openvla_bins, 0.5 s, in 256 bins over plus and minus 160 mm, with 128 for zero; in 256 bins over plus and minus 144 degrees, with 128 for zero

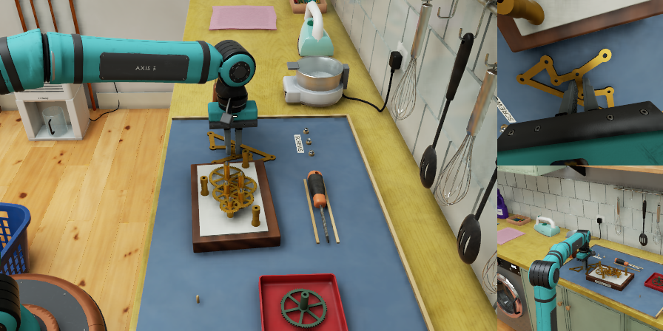R -38 -41 1157, -1 80 60, -99 6 -10, 11. Camera 694, 1 -80 -61

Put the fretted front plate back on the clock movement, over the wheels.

128 98 105 128 128 128 17
